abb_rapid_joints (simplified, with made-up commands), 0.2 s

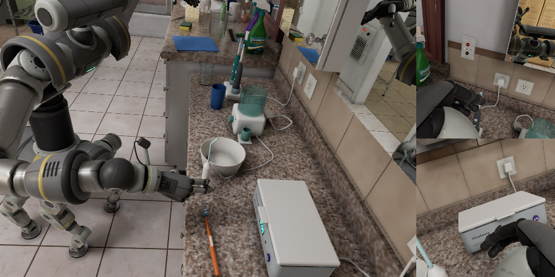R joints 81 65 -35 92 99 -38 38, 790 -301 114, 22 82 -52, 97 -23 5, 58, tips 13 4 105, 20 74 105, 5 74 105, -8 34 55, -18 33 50. L joints 51 116 44 131 98 -83 127, 542 243 415, 60 -44 -66, -57 -82 2, 81, tips 13 10 103, 18 -89 104, 3 -89 105, -11 -90 102, -24 -88 86. Torso joints 95. Camera 925 -796 626, -18 78 -59, 95 29 10
T_ROB_R: MoveAbsJ [81.1,65.0,-35.1,92.4,99.1,-37.6,38.4], v10, fine, tool0;
T_ROB_R: g_MoveTo 57.6;
T_ROB_R: Set_thumb [13.0,4.0,104.7];
T_ROB_R: Set_index [20.1,74.2,105.4];
T_ROB_R: Set_middle [5.2,74.3,105.3];
T_ROB_R: Set_ring [-7.9,33.7,54.9];
T_ROB_R: Set_little [-17.8,32.6,49.9];
T_ROB_L: MoveAbsJ [51.5,116.5,44.1,131.1,98.5,-82.8,127.1], v10, fine, tool0;
T_ROB_L: g_MoveTo 80.6;
T_ROB_L: Set_thumb [12.6,10.3,103.3];
T_ROB_L: Set_index [17.7,-89.0,104.3];
T_ROB_L: Set_middle [3.3,-89.5,105.3];
T_ROB_L: Set_ring [-10.6,-90.1,102.1];
T_ROB_L: Set_little [-23.6,-87.9,85.7];
Set_torso [95.0];

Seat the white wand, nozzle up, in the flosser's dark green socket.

T_ROB_R: MoveAbsJ [84.1,63.3,-36.9,91.2,97.1,-41.9,40.7], v60, fine, tool0;
T_ROB_R: g_MoveTo 58.1;
T_ROB_R: Set_thumb [13.0,3.7,104.7];
T_ROB_R: Set_index [20.1,74.3,105.4];
T_ROB_R: Set_middle [5.2,74.5,105.3];
T_ROB_R: Set_ring [-7.9,33.8,54.9];
T_ROB_R: Set_little [-17.9,32.6,49.3];
